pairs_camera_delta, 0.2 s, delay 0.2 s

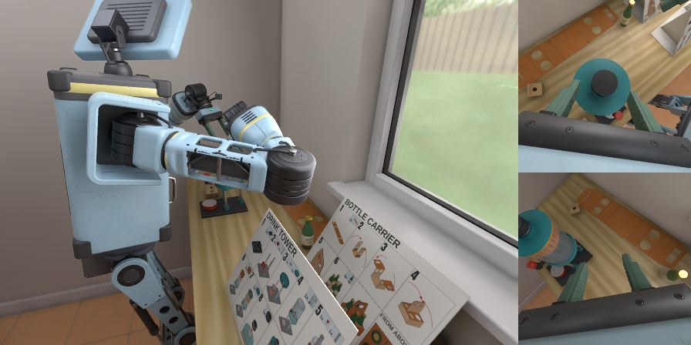R -13 -65 944, 22 46 86, 94 13 -31, 54. L -162 -161 1128, 51 86 2, -56 35 -75, 74. Base. Camera 641, -1 -92 -40

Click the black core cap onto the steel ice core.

R: position x=+0 y=+0 z=+0 | L: position x=-30 y=-51 z=-2 rotation rx=-0.1 ry=+0.1 rz=+0.0
